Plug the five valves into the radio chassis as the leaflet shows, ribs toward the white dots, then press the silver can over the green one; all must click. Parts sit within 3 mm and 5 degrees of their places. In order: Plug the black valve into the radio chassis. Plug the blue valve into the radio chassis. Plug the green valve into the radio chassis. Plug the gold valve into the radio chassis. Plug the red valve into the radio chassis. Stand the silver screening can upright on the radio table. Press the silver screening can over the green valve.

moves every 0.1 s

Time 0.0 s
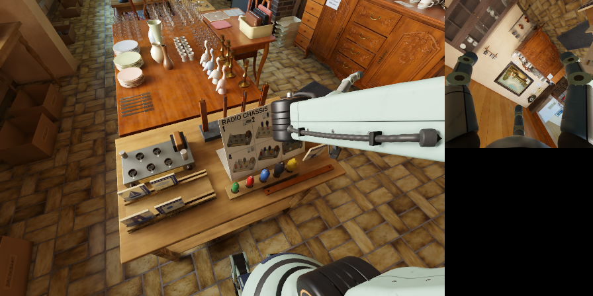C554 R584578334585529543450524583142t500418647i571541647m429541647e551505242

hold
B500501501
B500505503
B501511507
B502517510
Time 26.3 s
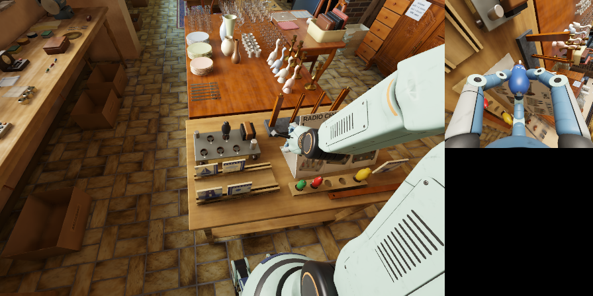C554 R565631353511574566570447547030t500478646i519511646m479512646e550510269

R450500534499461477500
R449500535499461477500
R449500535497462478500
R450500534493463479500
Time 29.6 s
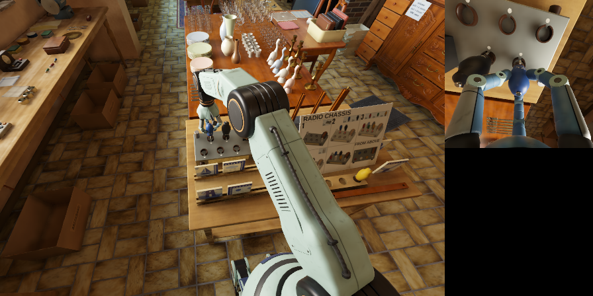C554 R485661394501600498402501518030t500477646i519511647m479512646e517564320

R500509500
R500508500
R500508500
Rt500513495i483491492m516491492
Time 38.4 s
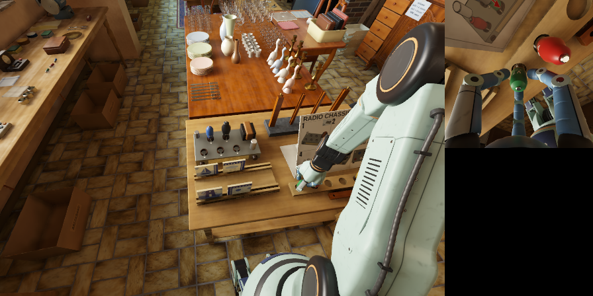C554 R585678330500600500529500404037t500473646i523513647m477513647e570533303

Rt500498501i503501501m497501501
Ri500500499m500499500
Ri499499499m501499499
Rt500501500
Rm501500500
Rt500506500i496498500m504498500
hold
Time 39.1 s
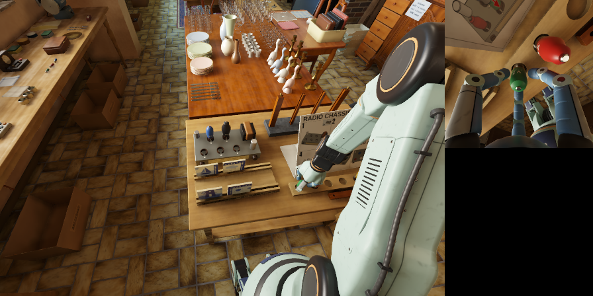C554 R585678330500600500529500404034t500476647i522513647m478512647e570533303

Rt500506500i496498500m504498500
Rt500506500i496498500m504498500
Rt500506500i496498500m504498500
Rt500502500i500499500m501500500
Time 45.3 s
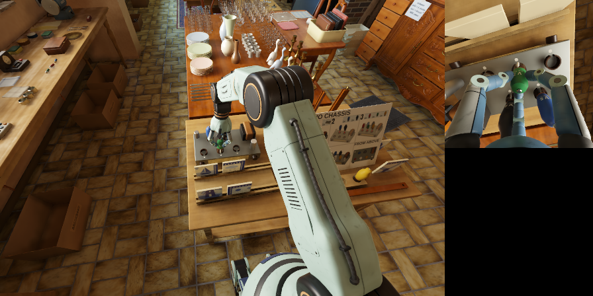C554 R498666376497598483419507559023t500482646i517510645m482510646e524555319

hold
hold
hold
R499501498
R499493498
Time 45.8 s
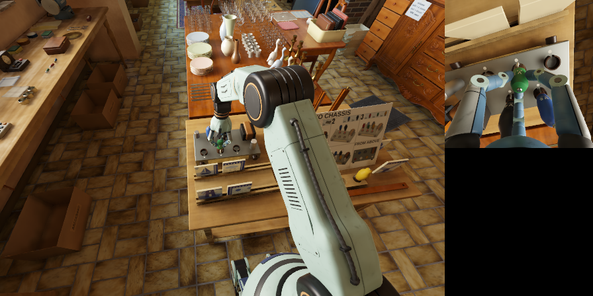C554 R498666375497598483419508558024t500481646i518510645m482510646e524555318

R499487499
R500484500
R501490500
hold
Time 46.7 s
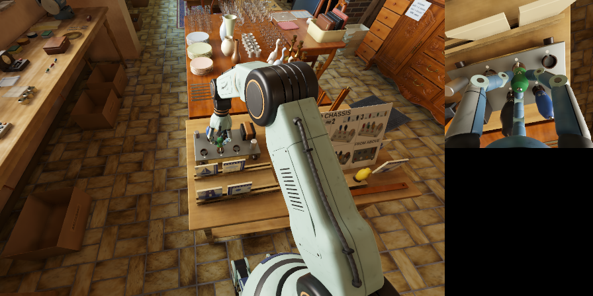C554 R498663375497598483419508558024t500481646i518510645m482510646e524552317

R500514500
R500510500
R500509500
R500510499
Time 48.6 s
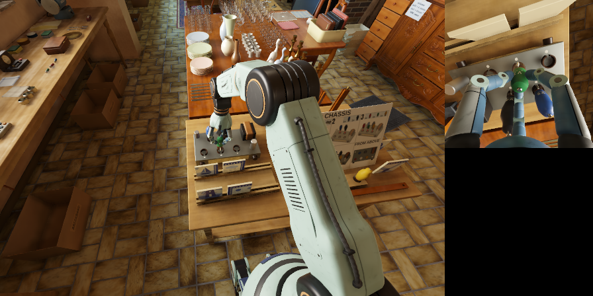C554 R498661375497598483419508558024t500482646i518510645m482510646e524552317

R500514500
R500515500
R500511500
R500509500
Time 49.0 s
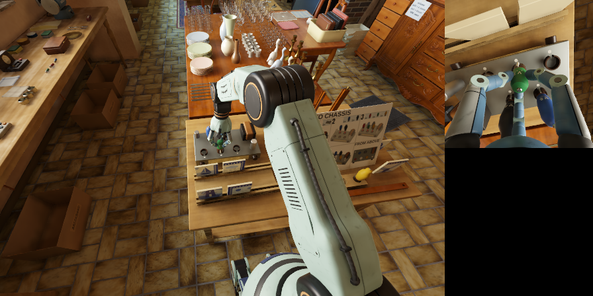C554 R498666376497598483420508559024t500481646i518510645m482510646e524554318

R500510500
R499510499
hold
hold
hold
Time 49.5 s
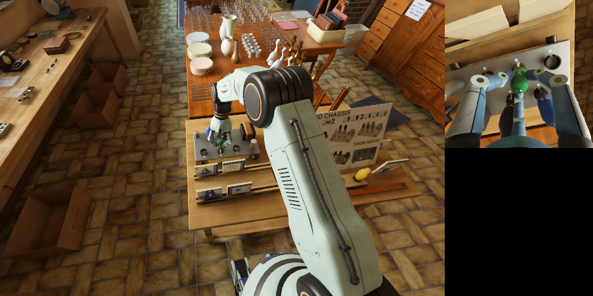C554 R498666376497598483420507559024t500481646i518509644m482510646e524555319

hold
R499502499
R499494498502500499500
R499487498507499499500
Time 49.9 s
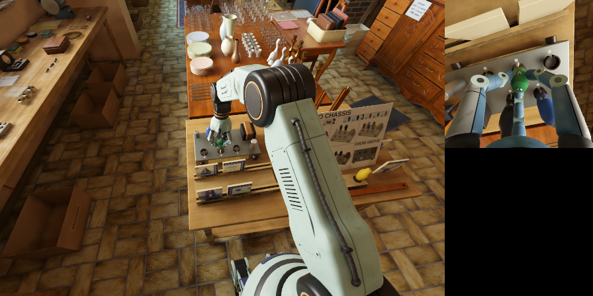C554 R498665375498599485420507559024t500481646i519510645m483510646e524553317

R499481499511499498500
R499483499511499498500
R499488499509499499500
R500494500
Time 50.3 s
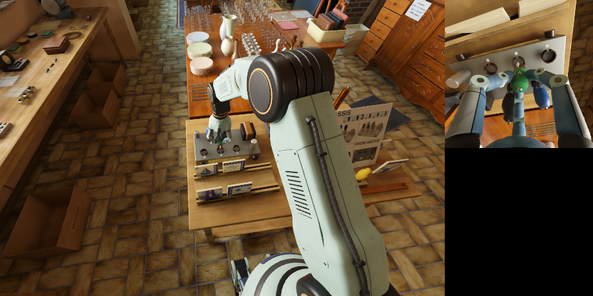C554 R498658375500600500419500558024t500481646i519510645m483510646e524543311

R500498500501500499500
hold
hold
hold
R501509500501502499500
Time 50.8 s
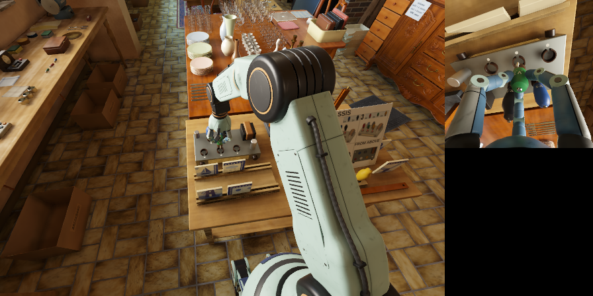C554 R498658375500600500419500558024t500481646i519510645m483510646e524543310

R501516499503504498500
R500516499
R500513500501501499500
R501511500
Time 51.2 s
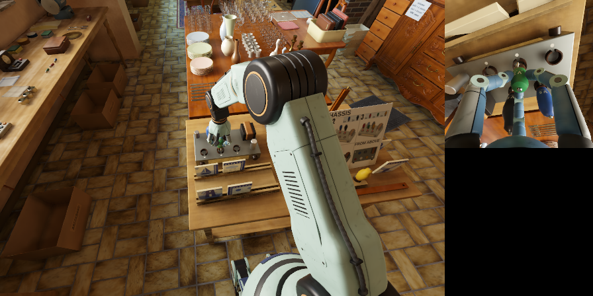C554 R498664375502600502421500561024t500481646i519510645m483510646e523545312

R500509500
R500507500
R500508500
hold
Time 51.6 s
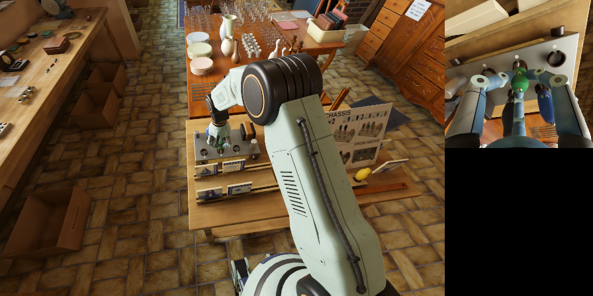C554 R498667376503600503421500561024t500482646i519510645m483510646e522547313

R500505500
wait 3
R501507500
R501510500
R500512500
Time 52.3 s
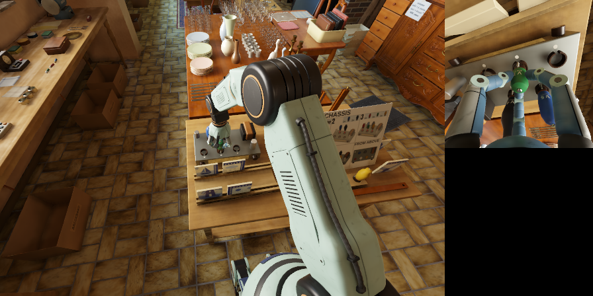C554 R498668376503600503421500561024t500482646i518510645m483510645e522547313

R500512499
R500509499
R500510500
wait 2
R500506500
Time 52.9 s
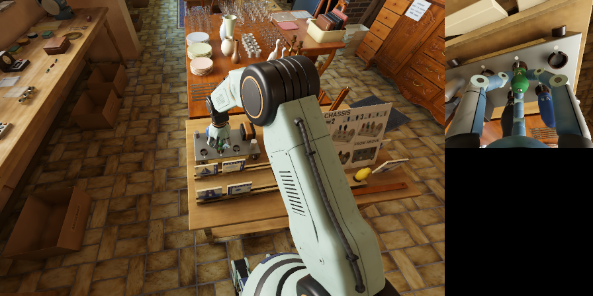C554 R498669376503600503421500561023t500482646i518510645m483510645e522548314

R500503500
R500501500
R501499500
R501499500
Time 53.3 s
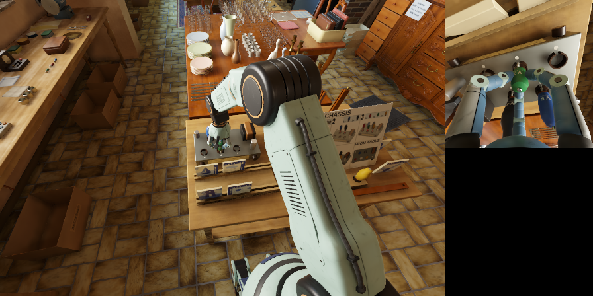C554 R498668375503600503421501561024t500482646i519510645m483510645e522547313

R500499500
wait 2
R500500500t500509496i489494495m510494495
Rt500501500i499500500m501500500
Rt500498500i502501500m498501500
R500501500t500496500i503502500m497502500
Rt500496500i503502500m497502500
Rt500497500
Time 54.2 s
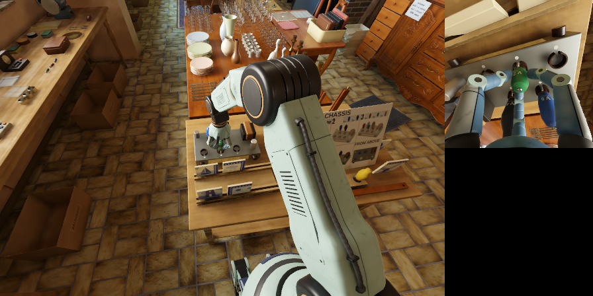C554 R498669375503600503421501561032t500477647i522512645m479512646e522548313

Rt500496500i501501500
Ri500501501m498501501
R500499499t500493500i504503501m495503500
R500493499t500493500i505503501m494503500
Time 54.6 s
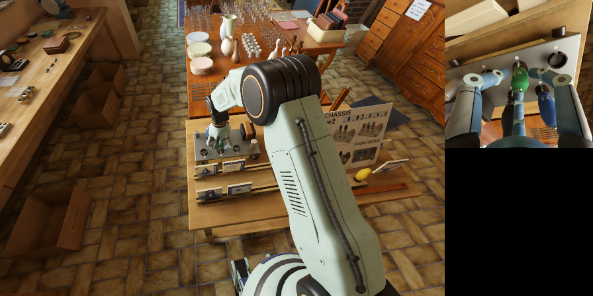C554 R498668375503600503421501561041t500471647i524514646m476514646e522547313

R500486500t500495500
R501479500i503502500
R501473500
R500470499
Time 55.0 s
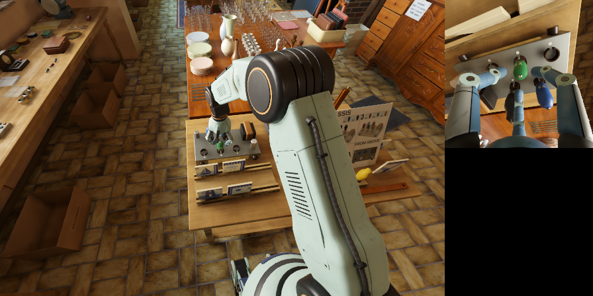C554 R498658375503600503421500561049t500468647i528516647m472516646e523542310

R503471498500501500500
R519480495504509503500
R538491490508518507500
R549496485514524510500
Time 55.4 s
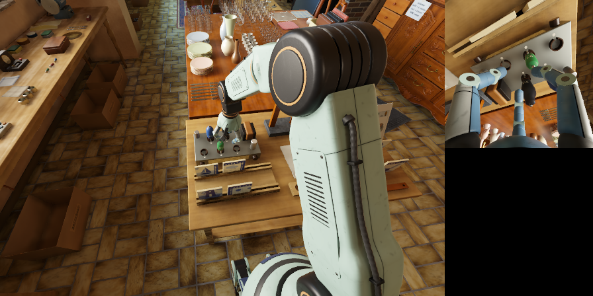C554 R506651373499600509430492571049t500468647i528516647m472516646e530533303

R554499483519527512500
R553501482522525511500
R553502482523523508500
R553502481523523508500
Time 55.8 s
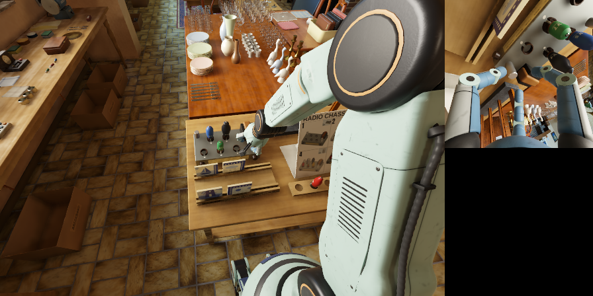C554 R532650365493588546469454583049t500467647i528516647m472516646e542521291

R555502480522525509500
R558502481520526510500
R559501481516527510500
R559501482510528510500
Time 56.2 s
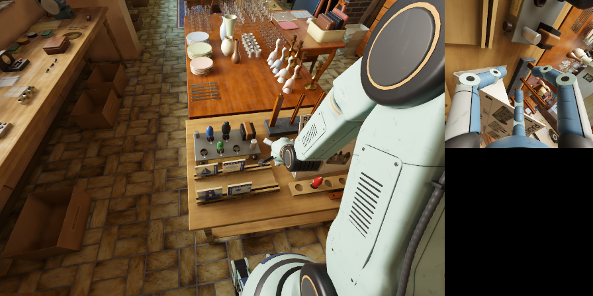C554 R557650356504572569510431572049t500467647i528516647m472516646e550520290

R559501484506529510500
R560501486503529510500
R560501488502529511500
R560501490502529511500
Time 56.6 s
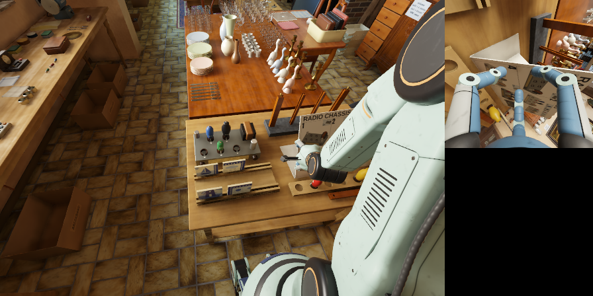C554 R584650349522571567550433555049t500467647i528516647m472516646e559520290

R561501492501529511500
R562501494495529513500
R561500495490529515500
R558499496486528515500
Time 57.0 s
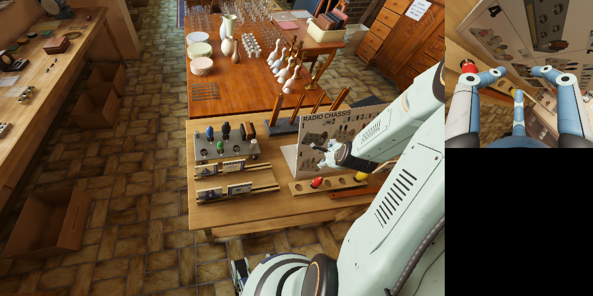C554 R608650346531579552578447533049t500467647i528516647m472516646e568520287

R555500497484526515500
R554500498482525517500
R554500497482525518500
R555500495485527518500
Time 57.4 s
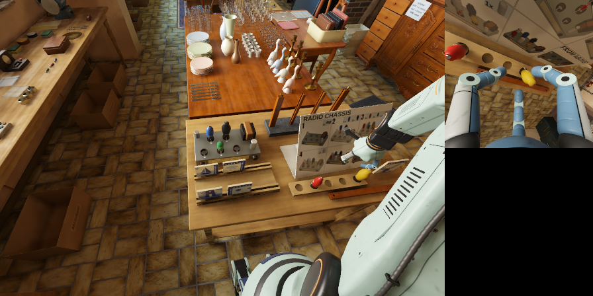C554 R635651342520597515598479504049t500467647i529516647m472516646e579524289

R552502495488529518500
R548506495492527516500
R543509495495523513500
R526513497497514507500
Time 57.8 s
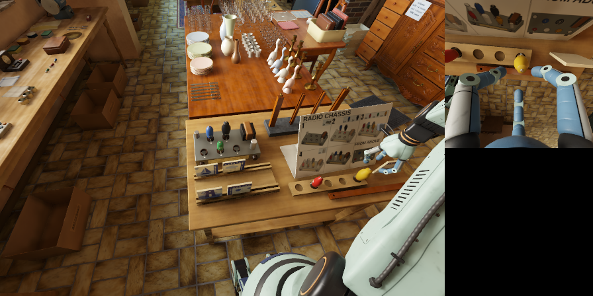C554 R653654339500600500595500468049t500467647i529516647m472516646e597538294

R510514499
R501509500500501499500
hold
hold
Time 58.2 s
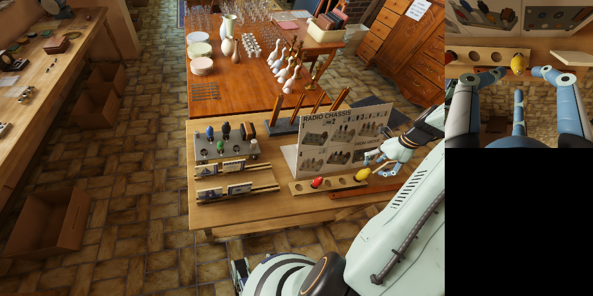C554 R655658339500600500594500466049t500467647i529516647m472516646e600542295

hold
hold
R499508500500499500500
R499516500
R500521501
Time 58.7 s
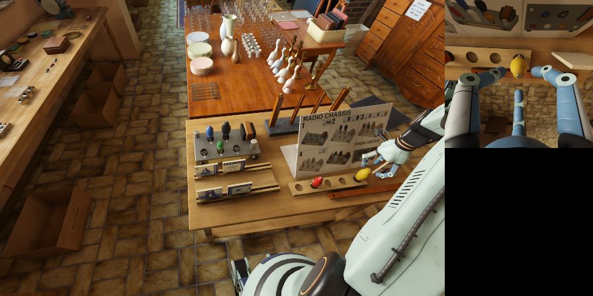C554 R654662339500600500594500467049t500467647i529516647m472516646e601544296

R500523501
R500524500
R500523500
R500518500
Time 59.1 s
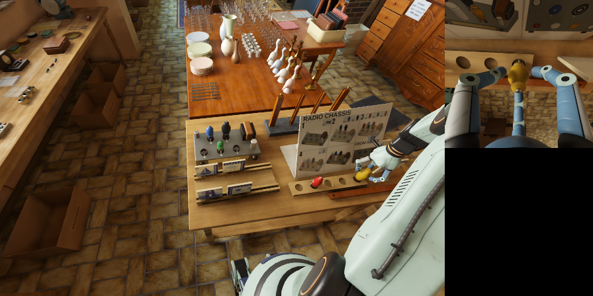C554 R654672339500600500594500467049t500467647i529516647m472516646e604550299

R500514500
R500507500
hold
R500500500
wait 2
Rt500505500i496498500m504498500
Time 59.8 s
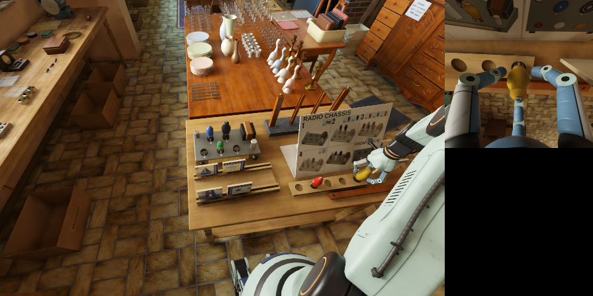C554 R654675339500600500594500467049t500467647i529516647m472516646e605552300

hold
Rt500505500i496498500m504498500
Rt500505500i496497500m504498500
Rt500505500i496497500m504498500
